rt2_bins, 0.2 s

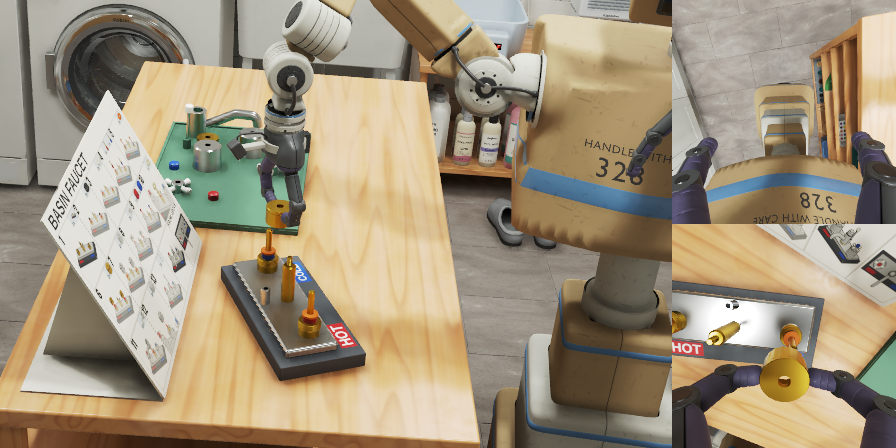R 201 -566 997, 0 0 -100, -83 -56 0, 35, tips 0 -26 130, 0 26 130. L 283 -8 1186, 0 0 -100, 0 -100 0, 126, tips 0 75 146, 0 -74 147. Base. Camera 1666 -344 1810, -87 -8 -48, -13 99 8

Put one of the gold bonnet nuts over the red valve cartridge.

0 154 139 129 127 128 157 214 128 128 128 128 128 128 128 128 128 128 128 128 0 128 128 128 128 128 128 128 128 128
